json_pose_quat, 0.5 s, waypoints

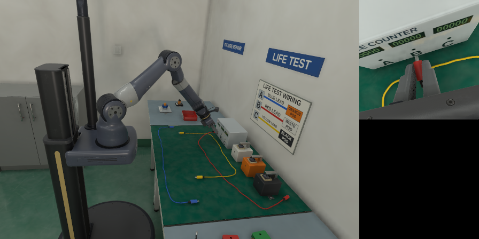R 673 199 74, 63 -2 -78, -2 -100 1, 12. Base. Camera 184 -938 665, 19 89 -40, 98 -17 8
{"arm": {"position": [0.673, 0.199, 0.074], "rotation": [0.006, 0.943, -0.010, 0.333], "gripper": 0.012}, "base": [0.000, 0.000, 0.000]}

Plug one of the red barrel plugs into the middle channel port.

{"arm": {"position": [0.692, 0.203, 0.053], "rotation": [0.003, 0.942, -0.008, 0.335], "gripper": 0.000}}
